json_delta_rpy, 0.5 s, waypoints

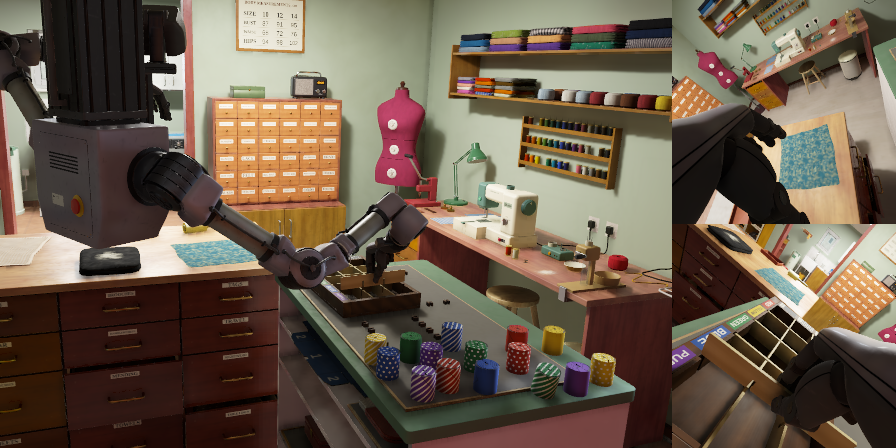R 597 -344 989, 3 11 -99, 35 93 11, 0, tips 15 40 123, 21 53 126, 5 52 124, -12 42 56, -28 40 51. L 416 414 1378, 0 0 -100, -100 0 0, 96, tips 15 12 123, 26 -105 124, 5 -106 125, -16 -106 122, -40 -102 103. Base. Camera -741 -1307 1545, 75 62 -24, 64 -77 3

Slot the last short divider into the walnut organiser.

{"right": {"position": {"x": 0.5, "y": -0.3, "z": -16.9}, "rotation": {"roll": 0.7, "pitch": 0.3, "yaw": -1.0}, "thumb": {"thumb_x": 5.2, "thumb_y": 31.8, "thumb_z": -16.9}, "index": {"index_x": -1.9, "index_y": -19.5, "index_z": -9.3}, "middle": {"middle_x": 0.0, "middle_y": -13.7, "middle_z": -8.8}, "ring": {"ring_x": 0.2, "ring_y": -0.4, "ring_z": 0.7}, "little": {"little_x": 0.2, "little_y": 0.1, "little_z": -0.1}}, "base": {"forward": 0.1, "left": 0.1, "turn_left": 0.0}}
